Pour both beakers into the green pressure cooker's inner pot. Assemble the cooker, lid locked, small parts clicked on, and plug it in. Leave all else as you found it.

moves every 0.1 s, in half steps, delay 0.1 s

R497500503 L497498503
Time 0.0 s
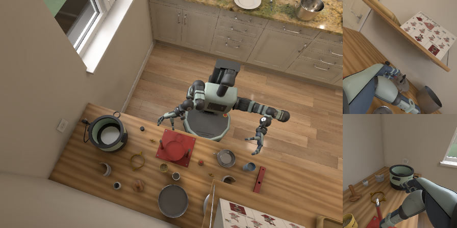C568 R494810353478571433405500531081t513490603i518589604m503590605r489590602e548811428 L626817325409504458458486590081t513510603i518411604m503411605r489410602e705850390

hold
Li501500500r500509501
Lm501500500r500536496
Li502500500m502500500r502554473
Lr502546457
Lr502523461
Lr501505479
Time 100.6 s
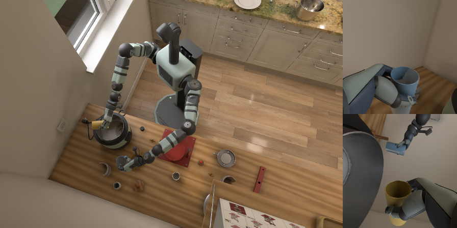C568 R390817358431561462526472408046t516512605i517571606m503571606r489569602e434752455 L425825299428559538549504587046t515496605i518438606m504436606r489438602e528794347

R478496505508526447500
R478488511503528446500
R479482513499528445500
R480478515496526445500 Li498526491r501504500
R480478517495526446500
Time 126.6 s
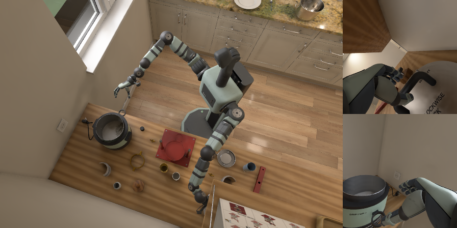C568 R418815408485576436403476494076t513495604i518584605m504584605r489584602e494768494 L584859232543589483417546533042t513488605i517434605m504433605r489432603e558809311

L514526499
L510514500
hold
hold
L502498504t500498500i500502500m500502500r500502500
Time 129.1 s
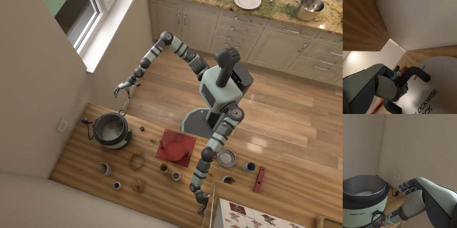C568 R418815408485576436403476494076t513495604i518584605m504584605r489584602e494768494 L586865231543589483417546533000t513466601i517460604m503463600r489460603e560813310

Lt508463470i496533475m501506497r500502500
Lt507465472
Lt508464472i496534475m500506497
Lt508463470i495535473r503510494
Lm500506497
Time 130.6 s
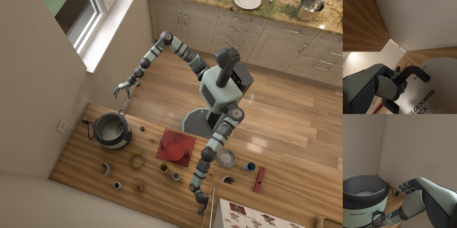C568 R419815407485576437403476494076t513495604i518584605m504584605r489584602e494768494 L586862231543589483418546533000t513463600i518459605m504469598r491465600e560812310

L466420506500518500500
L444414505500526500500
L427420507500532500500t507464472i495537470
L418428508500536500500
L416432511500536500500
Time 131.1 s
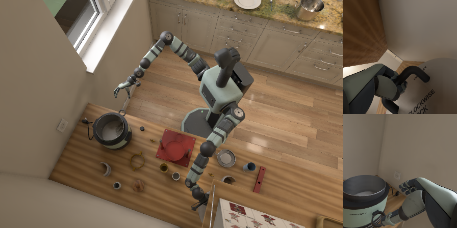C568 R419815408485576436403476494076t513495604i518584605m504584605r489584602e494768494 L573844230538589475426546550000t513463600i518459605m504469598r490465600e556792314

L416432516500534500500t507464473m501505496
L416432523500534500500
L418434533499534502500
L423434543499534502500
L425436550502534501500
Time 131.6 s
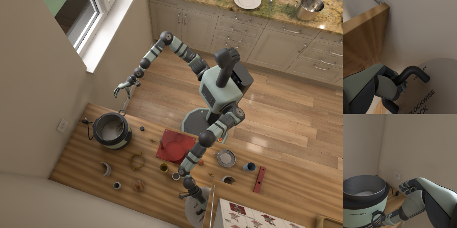C568 R418815408485576437403476494076t513495604i518584605m504584605r489584602e494768494 L552830234530589465443546568000t513463600i518459605m504469598r490465600e552774324

L428436555502532501500i495537469m500506495r501502499
L430434553500532500500
L429432551500530500500
L429430545500530500500
L431428539500530500500t507465474i495537469r500502499
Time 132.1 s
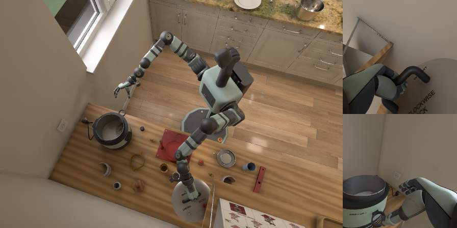C568 R418815408485576436403476494076t513495604i518584605m504584605r489584602e494768494 L531813247517589457467546583000t513462600i518459604m504469598r491464600e553759338

L433430533502532501500
L439434527502530501500
L453448519500524500500
L469464513500516500500
L486480507500508500500
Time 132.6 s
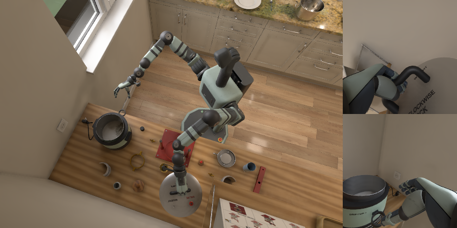C568 R418815408485576436403476494076t513495604i518584605m504584605r489584602e494768494 L515799254507589455487546588000t513463600i518459604m504469597r490464600e556751346

hold
Lt507465475i495538468m501506494
hold
hold
hold
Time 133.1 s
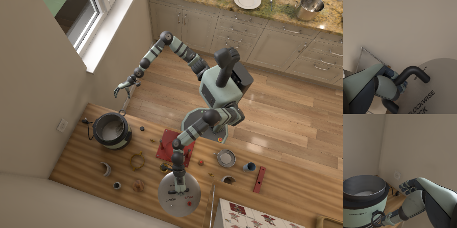C568 R418815408485576436403476494076t513495604i518584605m504584605r489584602e494768494 L513797254505589455490546588000t513462600i518459605m504469597r490464600e556751347

L503496503
L504500501
hold
hold
hold
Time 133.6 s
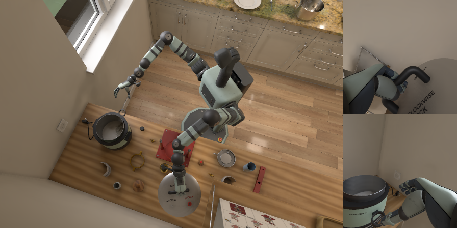C568 R418815408485576436403476494076t513495604i518584605m504584605r489584602e494768494 L513798254505589455490546588000t513462600i518459604m504469597r490464600e556751346

hold
B502497494
Li495538467m501507495 B505491481
L502494504 B509484466
B512477452
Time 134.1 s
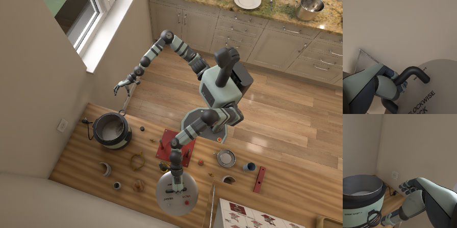C568 R417814414482576437403475497076t513495604i518584605m504584605r489584602e494768497 L507798257503589455493545589000t513462600i518459604m505469597r490464600e553751348

B515471441
B517466431
B518463426
B519462423
B518463424
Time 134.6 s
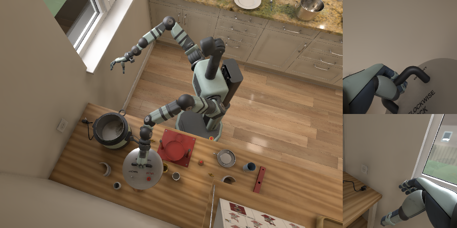C568 R403815467469576443405476520076t513495604i518584605m504584605r489584602e498768527 L454798294493589455514546588000t513463600i518460604m505469597r490464600e524751369

Lt508465475i495538466m501507493 B517465428
B516468435
B514473444
B511479455
B508486469
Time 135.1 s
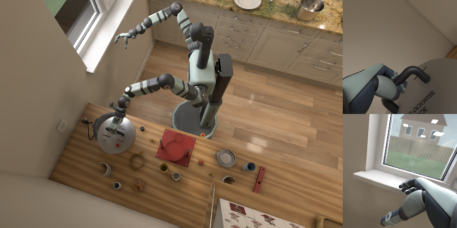C568 R403815519457576451412476540076t513495604i518584605m504584605r489584602e511768559 L415798338484589457533546583000t513463600i518460604m505469597r490464600e497751399

L508496491502502501500 B504493485
hold
L506496492
hold
hold
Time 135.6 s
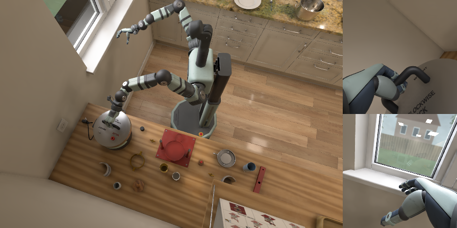C568 R406814530454576453414476545076t513495604i518584605m504584605r489584602e515768566 L408798349480589459538545581000t513463600i518460604m505470597r490464600e492750406

hold
Li495538466
hold
hold
L491500511499498502500
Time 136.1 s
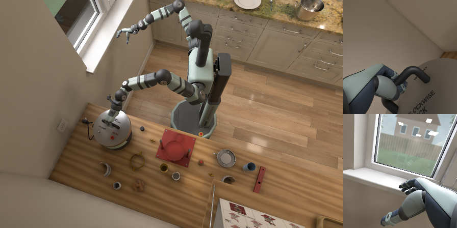C568 R406815531454576453414476545076t513495604i518584605m504584605r489584602e515768566 L407798350480589459538546580000t513463600i518460604m505470597r490464600e492751407

L475508526497494503500
R502500501 L459524544496492505500i495539465
L452534548496490505500
L467540537497492503500
L487534518
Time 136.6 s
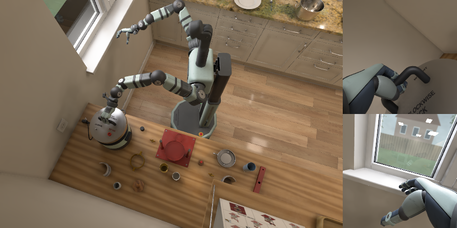C568 R405815531454576453414476545076t513495604i518584605m504584605r489584602e515768566 L398804358481587455532548581000t513462600i518460604m505470597r490464600e484761413

L506516502
hold
hold
L503494500
hold
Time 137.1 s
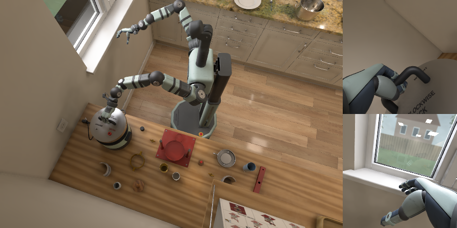C568 R406815531454576453414476545076t513495604i518584605m504584605r489584602e515768566 L397808359480587455531549582000t513462600i518460604m505470596r490464600e481766414

hold
hold
hold
hold
hold
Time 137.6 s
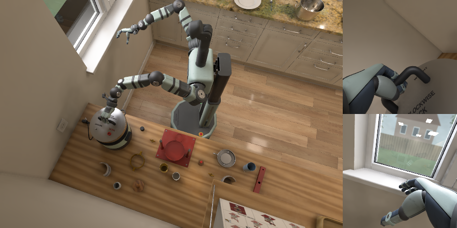C568 R406815531454576453414476545076t513495604i518584605m504584605r489584602e515768566 L397808359481587455531549582000t513462600i518460604m505470596r490464600e481766414

R505500481500494500500 L504504498499500504500
R507502457498488499500 L503512497498500506500
R510504428498480496500 L501518496498500506500
R514506408498474496500 L501516496498500506500
R516506393498472496500 L504516495498500506500
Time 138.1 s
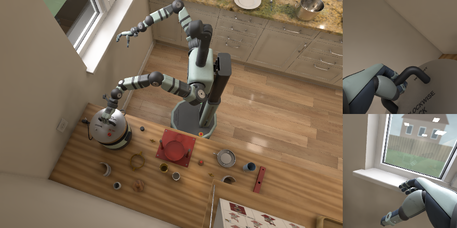C568 R407816521461576448409478536076t513495604i518584605m504584605r489584602e513768564 L396812359477586454529551581000t513462600i518460604m505470596r490464600e480767414

R517508392498472496500 L505514497
R517508389498472496500 L506512499
R515508391498472496500 L504512501
R515508391498472496500 L504512501
R515506391497472495500 L504510501
